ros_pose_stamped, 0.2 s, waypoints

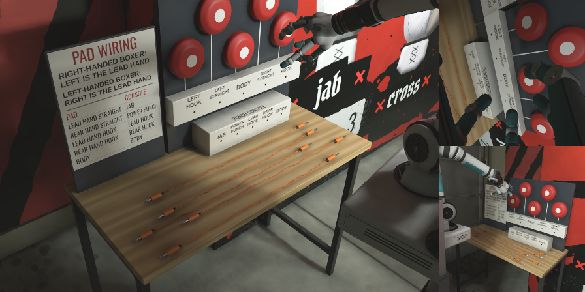R 549 -111 483, 83 13 -54, 30 -92 24, 116, tips 0 -119 127, 37 -12 151, 23 32 151, -23 32 151, -37 -12 151. Base. Camera -127 931 942, 56 -61 -56, -73 -68 1
pose: {position: {x: 0.5488, y: -0.1109, z: 0.4830}, orientation: {x: 0.857, y: 0.194, z: 0.477, w: 0.033}}
gripper: {position: 0.1155}
thumb: {thumb_x: 0.0000, thumb_y: -0.1186, thumb_z: 0.1271}
index: {index_x: 0.0367, index_y: -0.0117, index_z: 0.1507}
middle: {middle_x: 0.0231, middle_y: 0.0318, middle_z: 0.1507}
ring: {ring_x: -0.0231, ring_y: 0.0318, ring_z: 0.1507}
little: {little_x: -0.0367, little_y: -0.0117, little_z: 0.1507}
base: {forward: 0.0000, left: 0.0000, turn_left: 0.000}

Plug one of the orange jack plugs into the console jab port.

gripper: {position: 0.1068}
thumb: {thumb_x: 0.0000, thumb_y: -0.1187, thumb_z: 0.1269}
index: {index_x: 0.0226, index_y: -0.0077, index_z: 0.1477}
middle: {middle_x: 0.0191, middle_y: 0.0258, middle_z: 0.1477}
ring: {ring_x: -0.0192, ring_y: 0.0258, ring_z: 0.1477}
little: {little_x: -0.0226, little_y: -0.0077, little_z: 0.1477}
